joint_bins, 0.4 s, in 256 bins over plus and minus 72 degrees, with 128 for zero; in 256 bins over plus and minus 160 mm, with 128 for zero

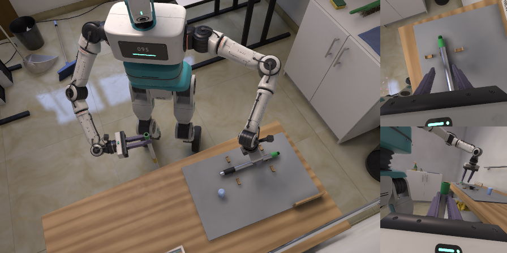R joints 36 26 -68 57 -34 79 -119, 362 9 52, -35 94 0, 94 35 0, 21. L joints 90 69 -113 87 78 -81 -46, 408 534 67, -16 29 -95, 92 40 -3, 56. Torso joints 372. Base. Camera 985 326 1309, -49 -8 -87, -12 99 -3

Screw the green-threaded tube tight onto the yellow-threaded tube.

128 128 128 128 128 128 128 0 126 128 128 123 128 129 131 112 128 128 128 128
